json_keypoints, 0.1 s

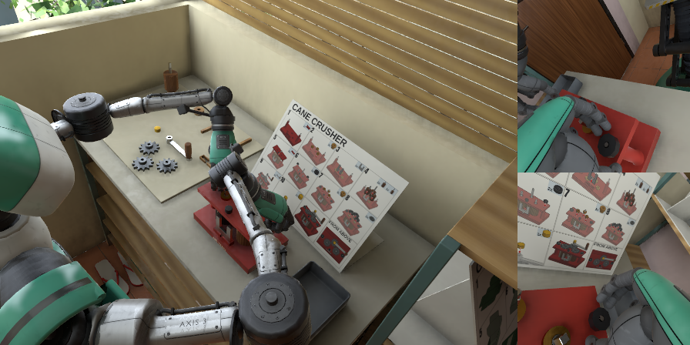R 533 -220 135, 0 0 -100, 70 -72 0, 44, tips 15 17 124, 24 76 126, 6 76 125, -10 40 66, -22 39 59. L 556 -16 135, -1 1 -100, 65 76 0, 44, tips 15 -17 124, 23 -76 126, 6 -77 125, -10 -40 66, -21 -39 59. Base. Camera 47 -529 846, 59 43 -68, 66 -75 9
{"right": {"points": [533.5, -219.7, 255.3, 510.9, -197.0, 135.3, 555.4, -242.8, 135.2], "thumb": [15.3, 17.0, 124.4], "index": [23.6, 76.0, 125.5], "middle": [6.1, 75.8, 125.3], "ring": [-9.7, 40.5, 65.7], "little": [-21.7, 39.4, 59.4]}, "left": {"points": [557.3, -17.2, 255.0, 576.7, 8.7, 135.0, 534.8, -39.9, 135.0], "thumb": [15.1, -17.0, 124.3], "index": [23.4, -75.8, 125.8], "middle": [6.3, -76.5, 125.2], "ring": [-9.9, -40.1, 65.9], "little": [-21.3, -38.6, 59.3]}, "base": [0.0, 0.0, 0.000]}

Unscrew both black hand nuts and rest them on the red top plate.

{"right": {"points": [533.6, -219.6, 254.1, 511.0, -197.0, 134.1, 555.4, -242.6, 134.1], "thumb": [16.0, 16.9, 124.3], "index": [23.6, 75.3, 125.5], "middle": [6.1, 75.5, 125.4], "ring": [-9.7, 40.4, 65.4], "little": [-21.6, 39.4, 59.5]}, "left": {"points": [558.2, -17.0, 254.8, 577.6, 9.0, 134.9, 535.7, -39.8, 134.7], "thumb": [15.2, -17.1, 124.3], "index": [23.3, -75.5, 125.8], "middle": [5.8, -76.0, 125.2], "ring": [-10.0, -40.1, 65.8], "little": [-20.7, -38.7, 58.9]}}
